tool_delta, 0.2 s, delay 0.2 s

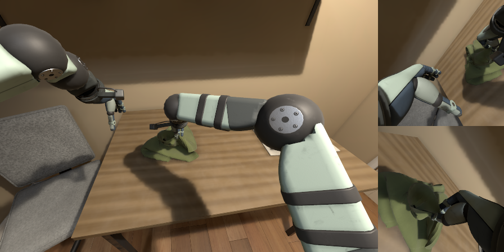R -53 403 452, -1 100 0, -8 0 100, 0, tips 13 29 105, 18 43 106, 4 40 106, -10 38 103. L -229 259 371, 0 100 0, 8 0 -100, 81, tips 13 10 103, 18 -89 104, 3 -89 105, -11 -90 102. Base. Head -5 38. Camera 1294, 0 62 79, 100 0 0

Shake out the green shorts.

R497501430500500500500t504536480i497478489m500489494r500500500 L500500500500500500500 B500500500
